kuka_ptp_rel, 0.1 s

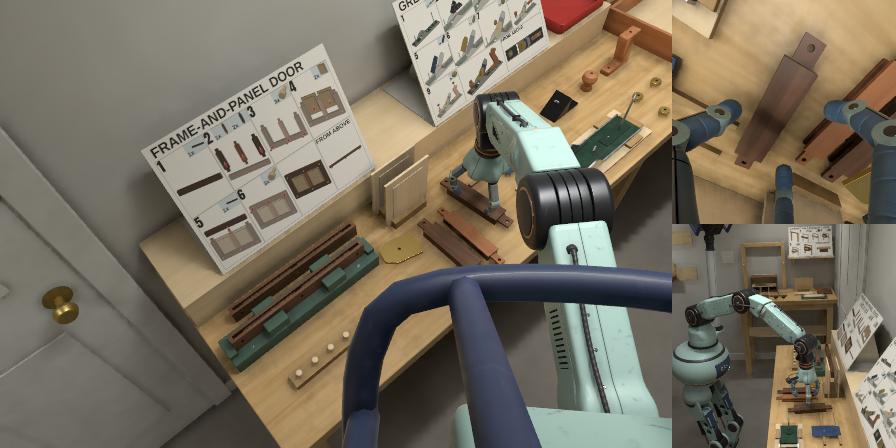R joints 17 60 55 1 61 -131, 641 -194 915, 0 -1 -100, -41 91 -1, 82, tips 0 -50 147, 42 24 147, -42 24 147. Torso joints 322. Base. Camera 26 263 1890, 56 -11 -82, -32 -94 -10

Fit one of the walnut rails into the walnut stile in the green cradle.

PTP_REL {A1 0.06, A2 0.47, A3 -0.98, A4 0.15, A5 1.03, A6 -0.27}
GRIP(75.1)
SET_thumb({thumb_x 0.0, thumb_y 2.6, thumb_z 0.0})
SET_index({index_x 8.3, index_y 5.5, index_z 1.0})
SET_middle({middle_x -8.3, middle_y 5.5, middle_z 1.0})
